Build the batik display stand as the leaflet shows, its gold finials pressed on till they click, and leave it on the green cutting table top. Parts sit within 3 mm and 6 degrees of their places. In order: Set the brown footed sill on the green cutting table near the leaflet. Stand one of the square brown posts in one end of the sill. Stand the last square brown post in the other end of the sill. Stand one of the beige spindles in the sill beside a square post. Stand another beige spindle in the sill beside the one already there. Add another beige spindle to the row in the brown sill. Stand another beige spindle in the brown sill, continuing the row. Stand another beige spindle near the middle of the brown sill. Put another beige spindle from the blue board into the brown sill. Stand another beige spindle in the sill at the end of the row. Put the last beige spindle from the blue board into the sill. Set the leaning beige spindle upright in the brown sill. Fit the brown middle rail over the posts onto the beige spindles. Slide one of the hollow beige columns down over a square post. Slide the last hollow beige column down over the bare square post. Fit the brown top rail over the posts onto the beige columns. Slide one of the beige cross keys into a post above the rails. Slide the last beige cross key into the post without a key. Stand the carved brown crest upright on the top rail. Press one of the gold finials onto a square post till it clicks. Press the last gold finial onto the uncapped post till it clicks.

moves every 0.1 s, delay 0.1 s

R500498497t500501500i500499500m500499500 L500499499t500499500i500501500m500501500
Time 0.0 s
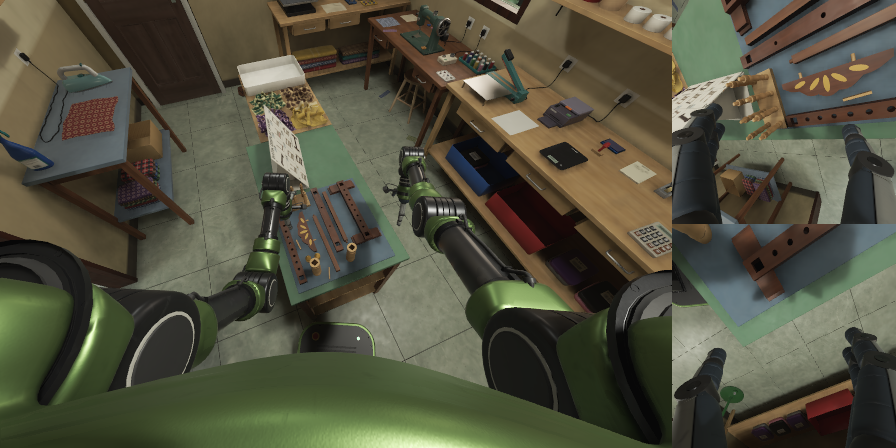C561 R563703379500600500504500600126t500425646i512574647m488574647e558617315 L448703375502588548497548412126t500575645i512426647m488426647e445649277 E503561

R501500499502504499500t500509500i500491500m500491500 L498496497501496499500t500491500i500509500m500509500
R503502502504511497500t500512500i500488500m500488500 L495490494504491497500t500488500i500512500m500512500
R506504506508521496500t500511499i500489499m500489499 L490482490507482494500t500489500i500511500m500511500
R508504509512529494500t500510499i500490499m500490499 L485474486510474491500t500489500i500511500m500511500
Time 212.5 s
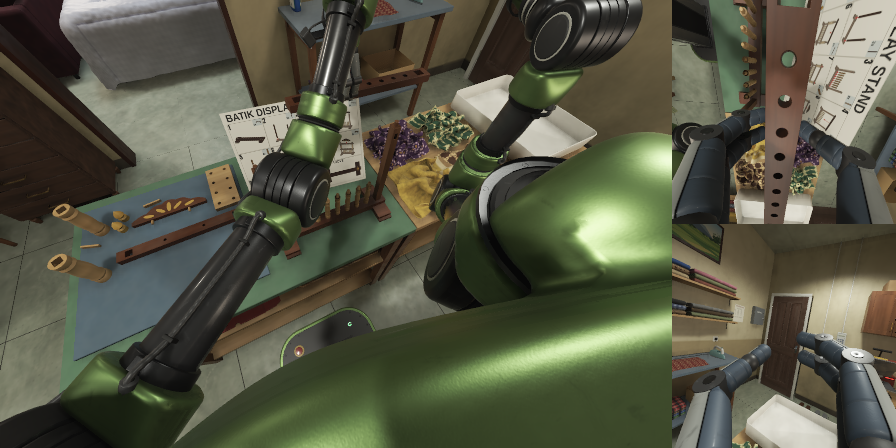C561 R590521391551469581577475442028t500477645i512522647m488522647e573619332 L499577379501600496458504590029t500522644i512476646m488476647e479573302 E474561

hold
hold
hold
hold
B498505500
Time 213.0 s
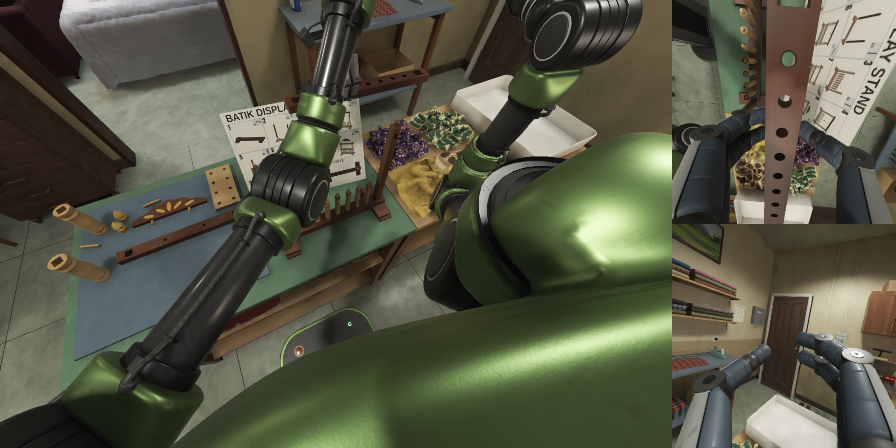C561 R589521391551469581577475442028t500477645i512522647m488522647e573619332 L499577379501600496458504590029t500522644i512476646m488476647e479574302 E474561

B495515500
B490529500
B486541500
B482552500
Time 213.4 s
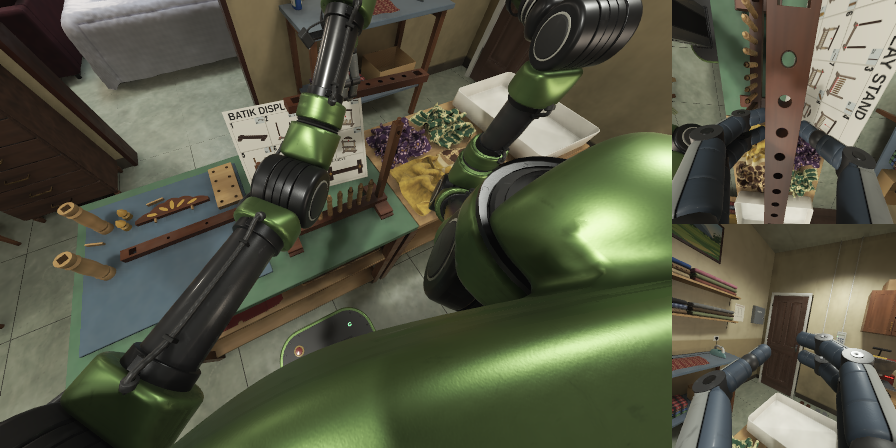C562 R589522390551470581577475442028t500477645i512522647m488522647e571619330 L498578378501600496458504590029t500522644i512476646m488476647e477574300 E474561

B480558500
B479561500
B479558500
B481553499
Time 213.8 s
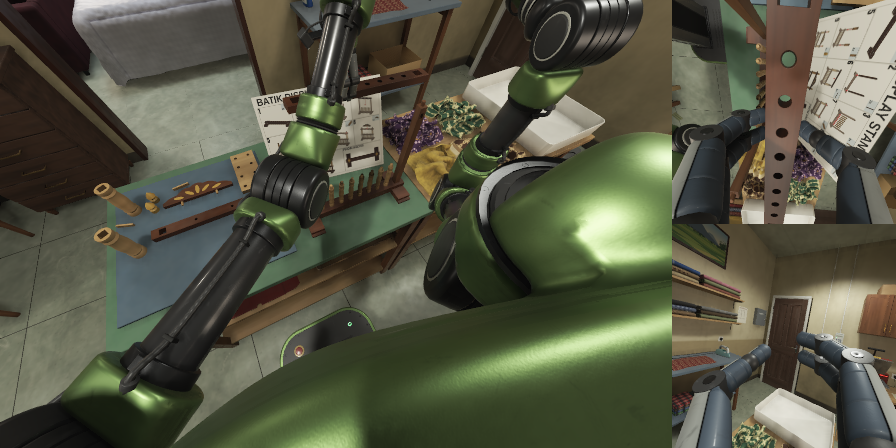C561 R589520390551469580577475442028t500477645i512522647m488522647e574619332 L499577379502600497458504590029t500522644i512476646m488476647e479574302 E474561

B484545499
B488535500
B493521501
hold
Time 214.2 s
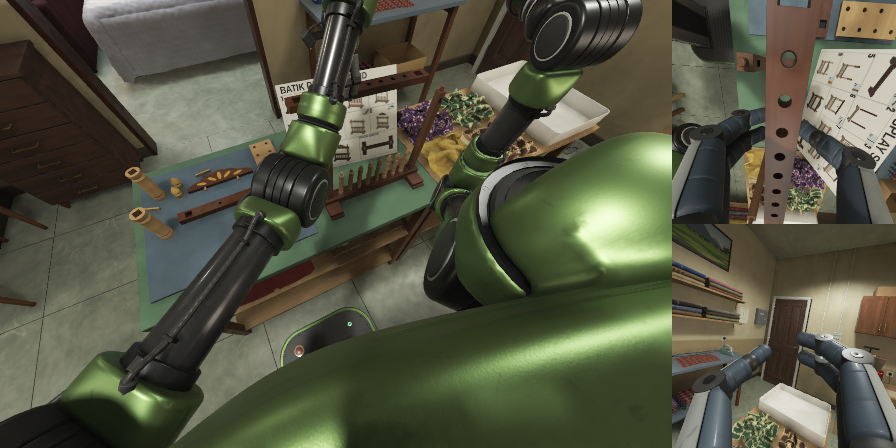C561 R590521391551469580577475442028t500477645i512522647m488522647e574619333 L499577380502600497458504590029t500522644i512476646m488476647e480574303 E474561

hold
hold
hold
hold
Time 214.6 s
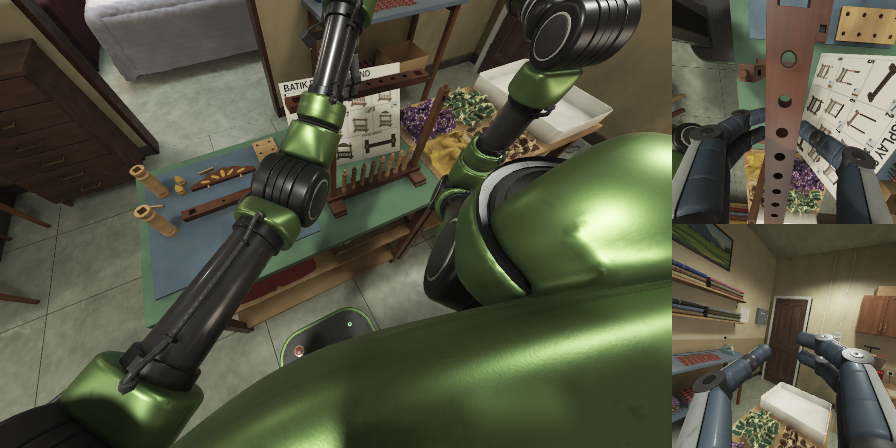C562 R590522391551470581577475442028t500477645i512522647m488522647e573619331 L499578379501600496458504590029t500522644i512476646m488476647e479573301 E474561

hold
hold
hold
hold
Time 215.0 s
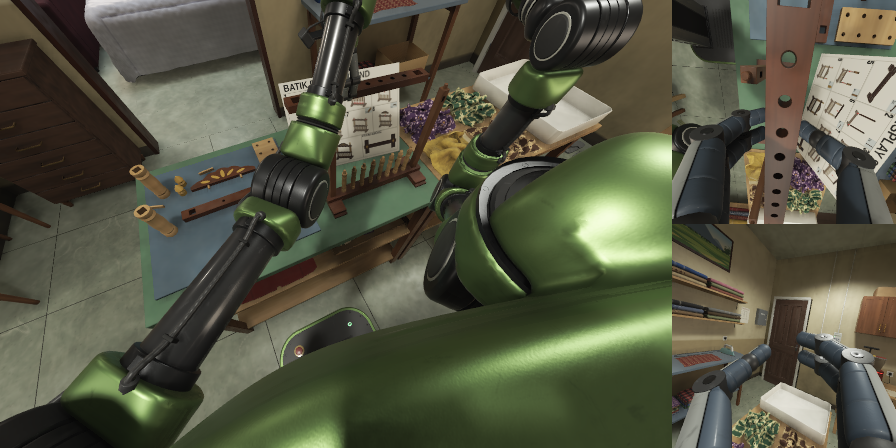C561 R589520390551469580577475442028t500477645i512522647m488522647e574619332 L499577379502600497458504590029t500522644i512476646m488476647e479574302 E474561

hold
hold
hold
hold
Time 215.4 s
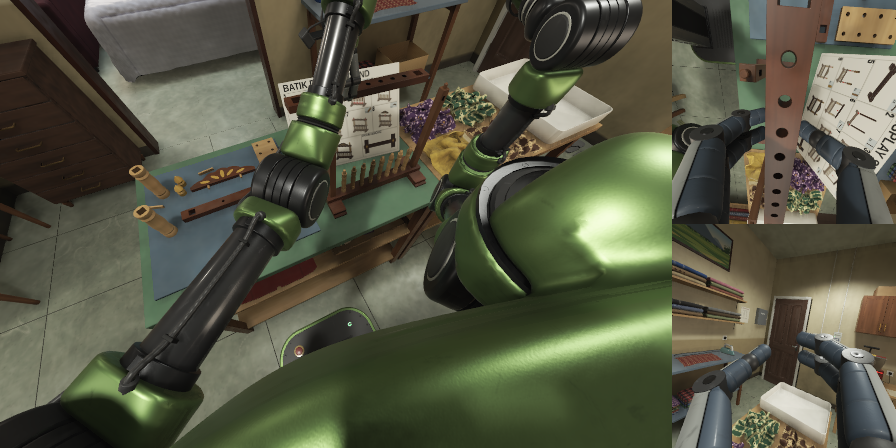C562 R589521391551469581577475442028t500477645i512522647m488522647e573619332 L499577379501600496458504590029t500522644i512476646m488476647e479574302 E474561

L499497498
L500495498
L500493498
L500493498
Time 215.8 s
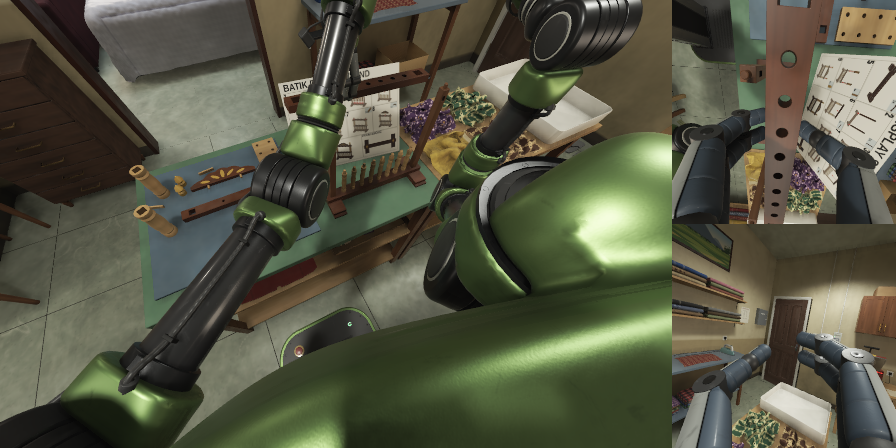C561 R589521391551469581577475442028t500477645i512522647m488522647e573619332 L499577379501600496458504590029t500522644i512476646m488476647e479573302 E474561

L499494498
hold
hold
hold
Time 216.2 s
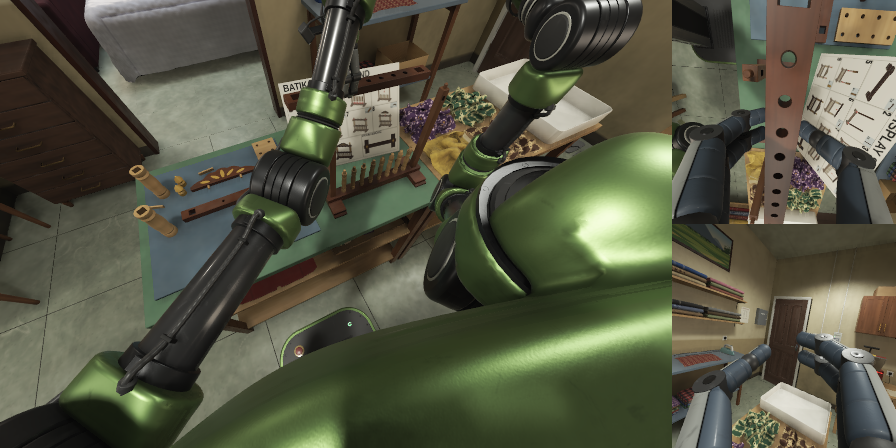C561 R589521391551469581577475442028t500477645i512522647m488522647e573619332 L499575379501600496458504590029t500522644i512476646m488476647e479572302 E474561

hold
hold
L500499498t500471487i500529488m500532485
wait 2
L511501495501500499500
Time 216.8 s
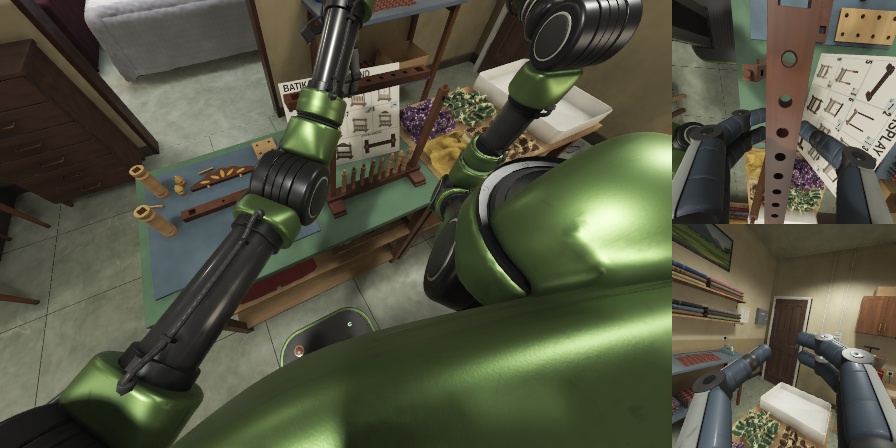C561 R589521391551469581577475442028t500477645i512522647m488522647e573619332 L499575379501600496458504590029t500522645i512476646m488476646e479572302 E474561

L522502492
L536504489502501498500
L543504487502501497500
L542504488502501497500
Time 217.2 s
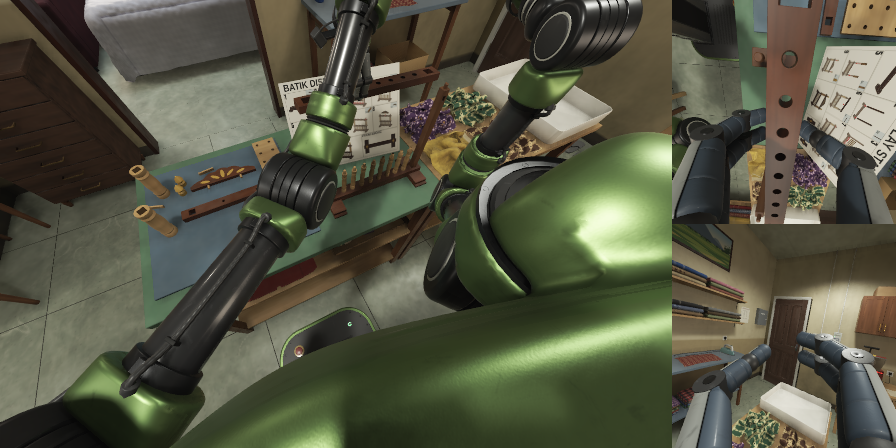C561 R589521390551469581577475442028t500477645i512522647m488522647e573619332 L507576377503600498458503591029t500522645i512476646m488476646e482572301 E474561

L535503489
L522501493502500498500
hold
L503500497
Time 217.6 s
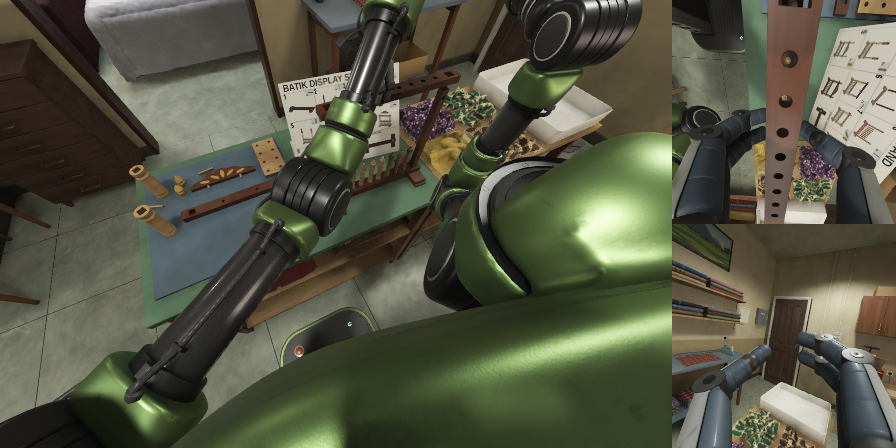C561 R589521391551469581577475442028t500477645i512522647m488522647e573619332 L517578375505600499459503591029t500523645i512476646m488476646e488572298 E474561

hold
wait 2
L499499498500500500500
L499500498
L499502498500500501500
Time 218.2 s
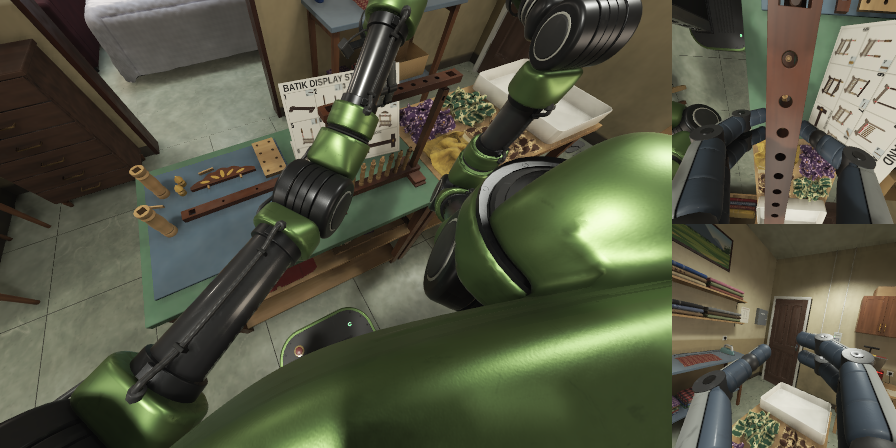C561 R589521391551469581577475442028t500477645i512522647m488522647e573619332 L518578375505600500458502591029t500523645i512476646m488476646e488573297 E474561

L499503498
L499505498
L499505498
L499506498
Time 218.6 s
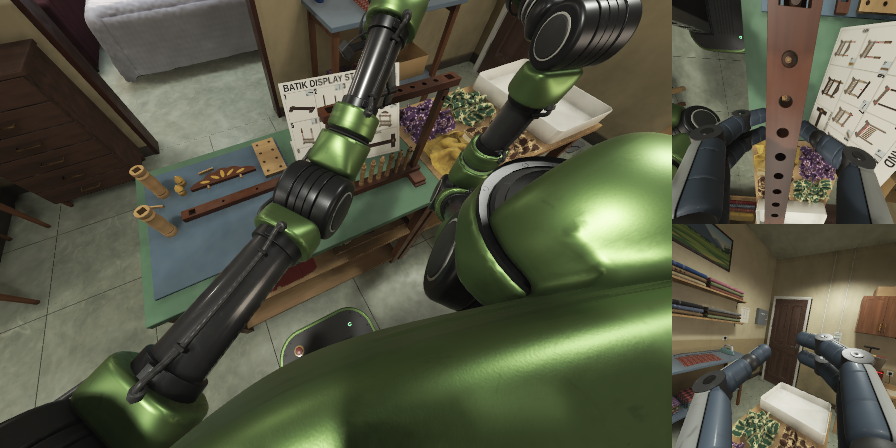C561 R589521391551469581577475442028t500477645i512522647m488522647e573619332 L518579375504600499458502591029t500523645i512476646m488476646e488573297 E474561

L499506498
L500506498
L500506498
L500505498
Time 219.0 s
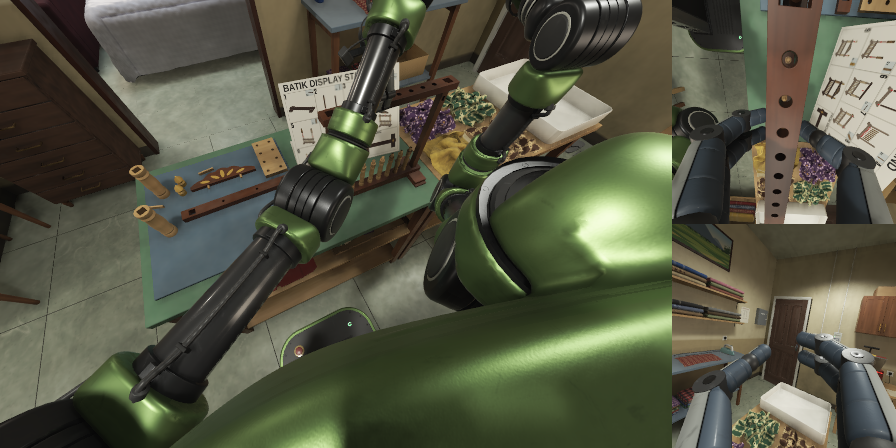C561 R589521391551469581577475442028t500477645i512522647m488522647e573619332 L518582375504600499458502591029t500523645i512476646m488476646e488575297 E474561

L499505498
L499504498
L499503498
hold
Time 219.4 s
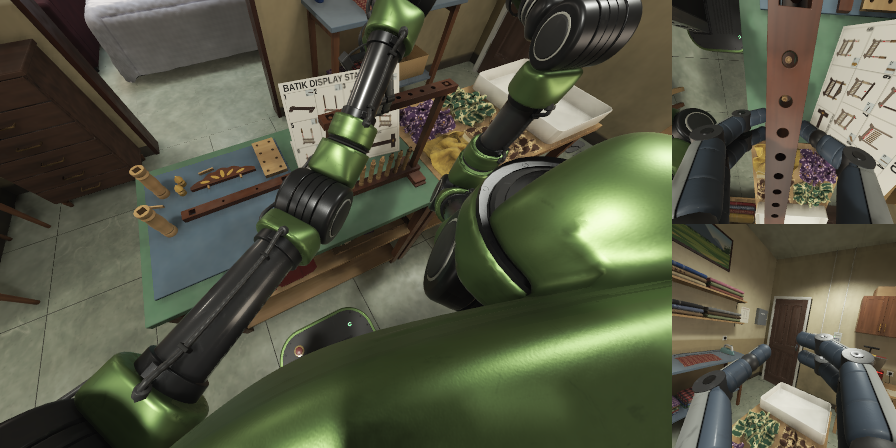C561 R589521391551469581577475442028t500477645i512522647m488522647e573619332 L518584375504600499458502591029t500523645i512476646m488476646e488577297 E474561

hold
hold
L499503498501500499500
L499507498502500499500
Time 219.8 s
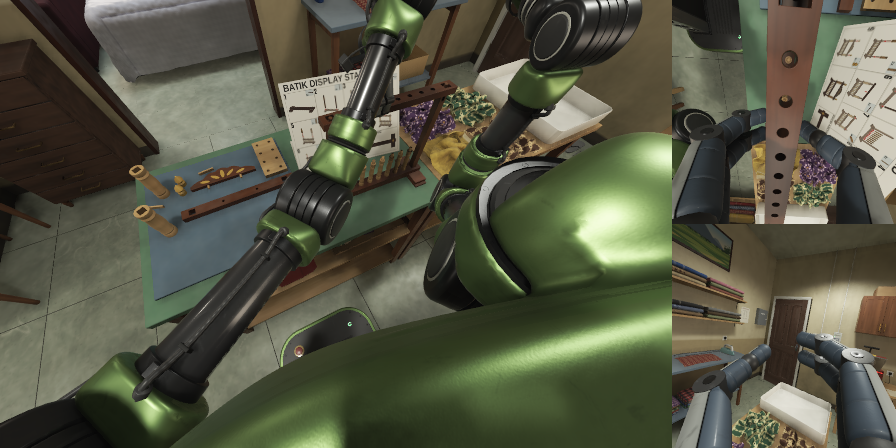C561 R589521391551469581577475442028t500477645i512522647m488522647e573619332 L518584375504600499458502591029t500523645i512476646m488476646e488578297 E474561

L499513498
L499517499
L500526498
L500534498
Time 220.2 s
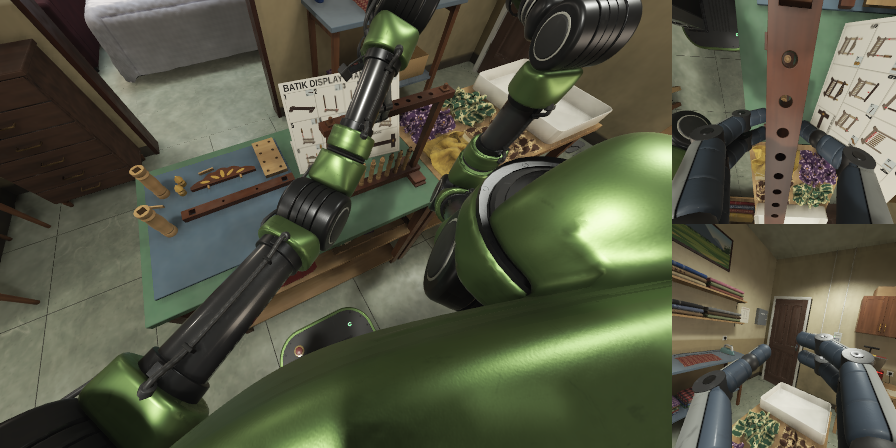C561 R589521391551469581577475442028t500477645i512522647m488522647e573619332 L518589375505600501458501591029t500523645i512476646m488476646e488582296 E474561

L500540498
L499542498
L499543499
L499544498
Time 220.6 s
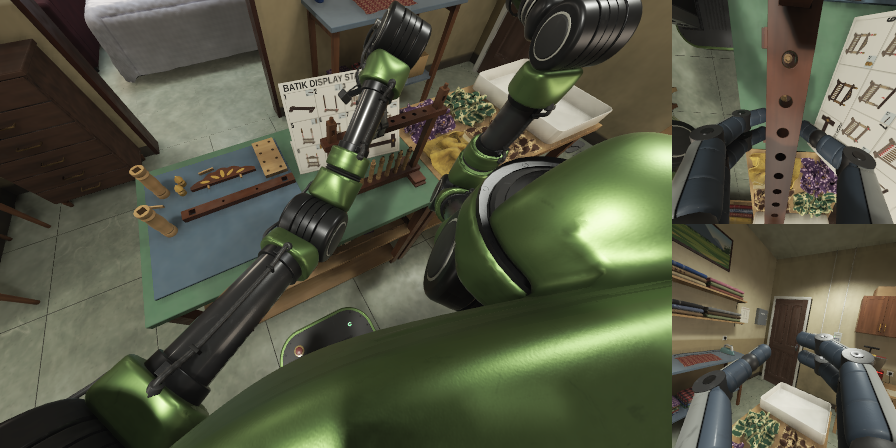C561 R589521391551469581577475442028t500477645i512522647m488522647e573619332 L518602375505600501458501591029t500523645i512476646m488476646e487590294 E474561

L499543499
L499543498
L499540498
L499537498
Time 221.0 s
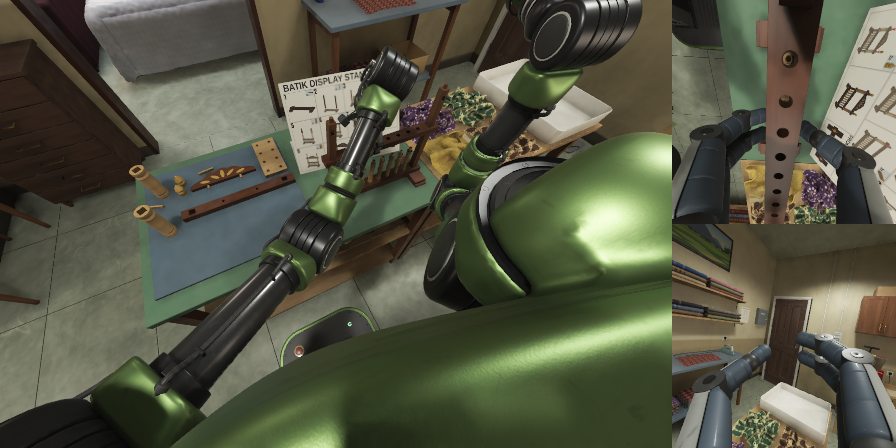C561 R589521391551469581577475442028t500477645i512522647m488522647e573619332 L518617375505600501458501591029t500523645i512476646m488476646e485599291 E474561

L500529498
L500520498
L500511498
hold
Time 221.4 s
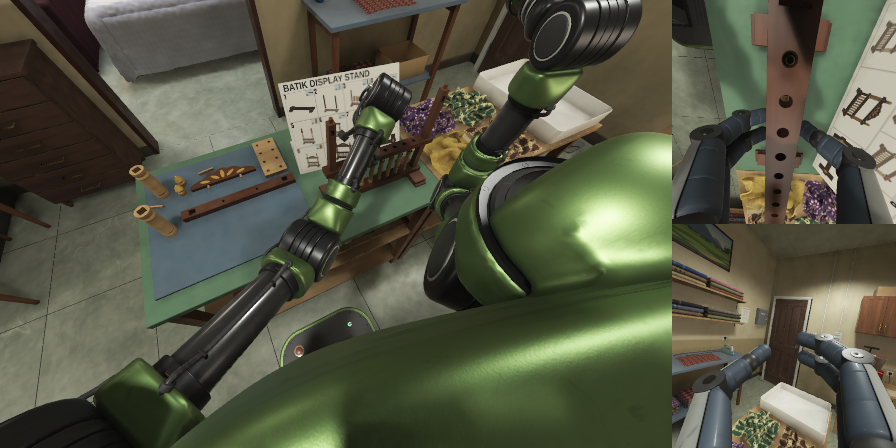C561 R589521391551469581577475442028t500477645i512522647m488522647e573619332 L518626374505600501458501591029t500523645i512476646m488476646e484604289 E474561

hold
L499499499
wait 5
L500498499
hold
hold
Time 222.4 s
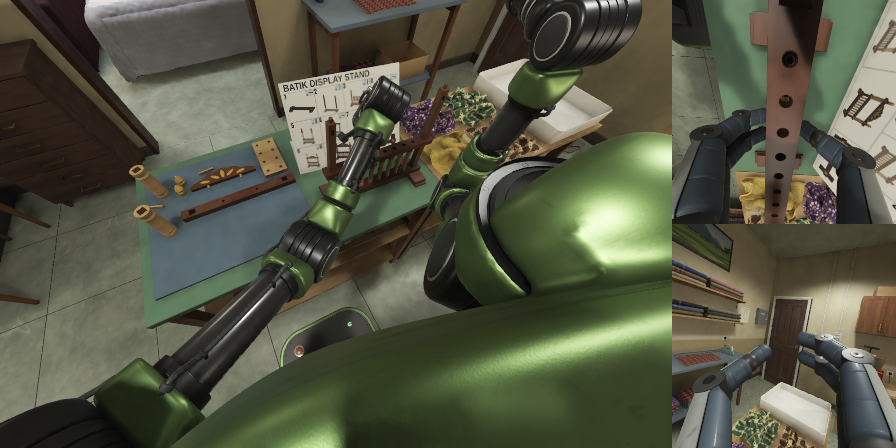C561 R589521391551469581577475442028t500477645i512522647m488522647e573619332 L518627375505600501458501591029t500523645i512476646m488476646e483605288 E474561

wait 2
L499501498501500500500
L499503498
L499505498
L499505498
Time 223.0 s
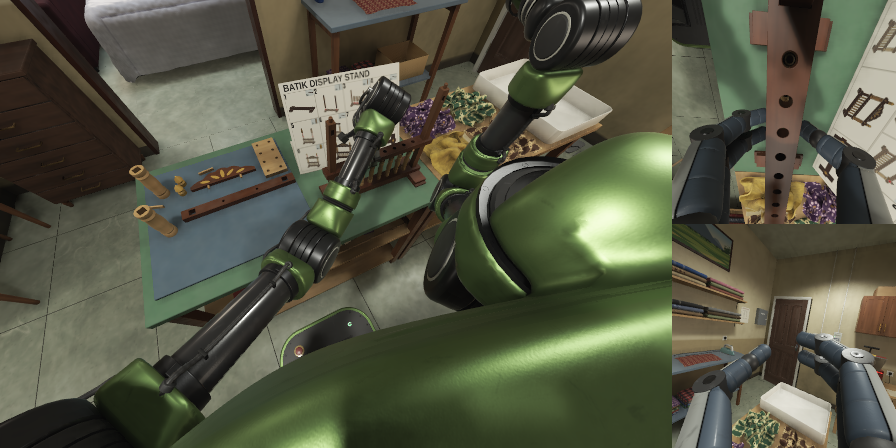C561 R589521391551469581577475442028t500477645i512522647m488522647e573619332 L518628375504600501458501591029t500523645i512476646m488476646e483605288 E474561

L499505498
L499505498
L500505498
L500505499
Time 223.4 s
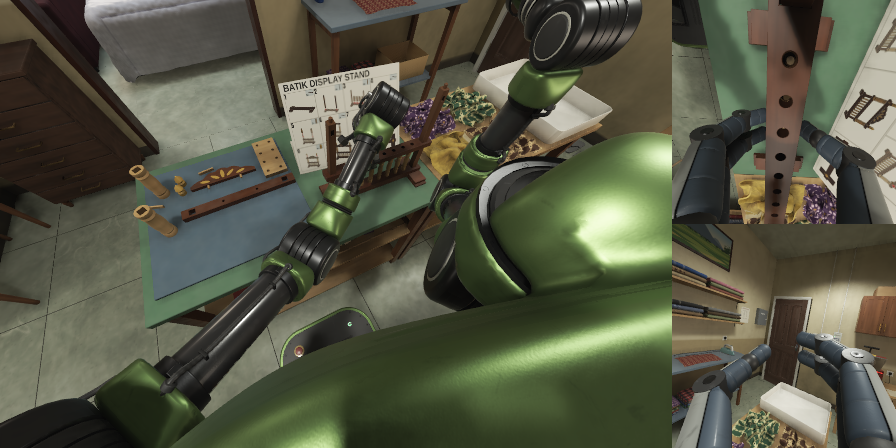C561 R589521391551469581577475442028t500477645i512522647m488522647e573619332 L518630375504600502458500591029t500523645i512476646m488476646e483607288 E474561

L500505499
L499505499
hold
hold
